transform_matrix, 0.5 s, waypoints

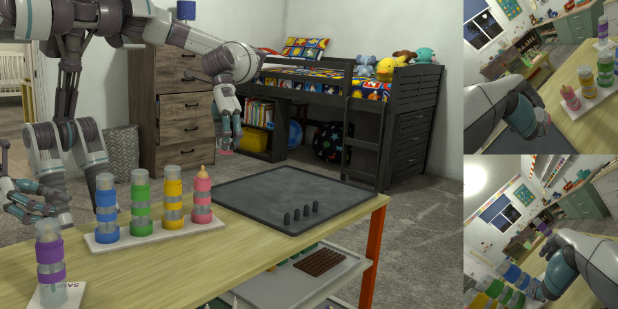R 495 -307 102, 65 72 -25, 74 -67 -1, 73, tips 21 11 153, 30 105 155, 6 104 154. L 612 147 214, 0 1 -100, -93 37 1, 33, tips 22 -29 153, 30 -80 155, 6 -84 155. Base. Camera 1442 -705 509, -66 70 -27, 72 69 4
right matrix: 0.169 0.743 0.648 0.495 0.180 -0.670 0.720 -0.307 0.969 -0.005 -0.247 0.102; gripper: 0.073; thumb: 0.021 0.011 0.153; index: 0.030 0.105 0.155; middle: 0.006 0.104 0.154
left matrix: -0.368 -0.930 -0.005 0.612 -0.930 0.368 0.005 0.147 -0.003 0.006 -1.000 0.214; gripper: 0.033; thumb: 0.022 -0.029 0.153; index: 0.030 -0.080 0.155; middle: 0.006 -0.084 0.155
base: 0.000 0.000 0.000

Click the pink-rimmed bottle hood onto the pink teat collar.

right matrix: 0.168 0.743 0.648 0.496 0.180 -0.669 0.721 -0.307 0.969 -0.004 -0.247 0.103; middle: 0.006 0.105 0.154
left matrix: -0.440 -0.898 -0.001 0.640 -0.898 0.440 0.003 0.042 -0.002 0.003 -1.000 0.223; gripper: 0.018; thumb: 0.024 -0.055 0.147; index: 0.029 -0.064 0.150; middle: 0.006 -0.075 0.152
